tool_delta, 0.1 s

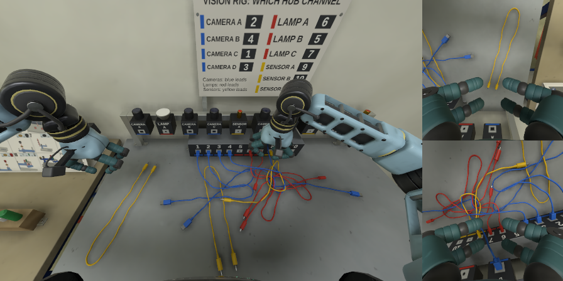R 192 388 298, 1 100 4, -96 0 28, 25, tips 19 -20 109, 19 20 109, -19 21 109, -19 -20 109. L -287 339 212, 0 100 -1, -100 0 0, 25, tips 19 21 109, 19 -21 109, -19 -21 109, -19 21 109. Base. Head 0 47. Camera 575, 0 73 68, 100 0 0

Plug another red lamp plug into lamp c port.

R481427497502502530500t500499500i500501500m500500500r500499501 L500499500500500500501t500500500i500500500m500500500r500500499 B500500500
